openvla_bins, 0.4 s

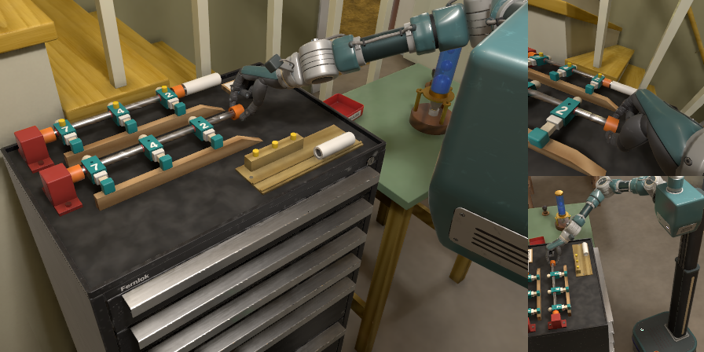R -57 -149 1124, -48 73 49, -59 -68 44, 15, tips 15 24 124, 15 63 126, 7 45 62, -10 43 56, -22 42 51. Base. Camera 651, 2 -77 -64

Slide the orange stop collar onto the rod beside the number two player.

101 141 111 128 128 128 1 128 128 128 128 128 128 128 128 128 128 128 128 128 128 128 128 128 128
